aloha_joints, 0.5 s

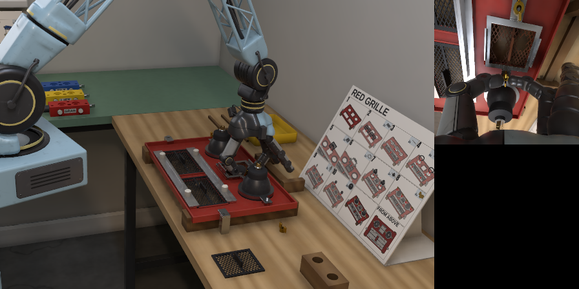R joints 12 37 4 115 -5 28 6, 644 -94 25, 0 0 -100, 98 -19 0, 7, tips 0 -17 158, 30 113 166, 0 12 160, -30 116 165. Torso joints 489. Camera -332 -1118 728, 59 70 -41, 78 -62 6
[0.209, 0.645, 0.062, 2.005, -0.085, 0.490, 0.107, 0.04, 0.000, -0.017, 0.158, 0.030, 0.113, 0.166, 0.000, 0.012, 0.160, -0.030, 0.116, 0.165, 0.489]

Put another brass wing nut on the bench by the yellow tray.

[0.157, 0.602, 0.078, 1.983, -0.090, 0.557, 0.195, 0.00, 0.000, -0.016, 0.158, 0.030, 0.110, 0.168, 0.000, 0.009, 0.158, -0.030, 0.111, 0.167, 0.488]
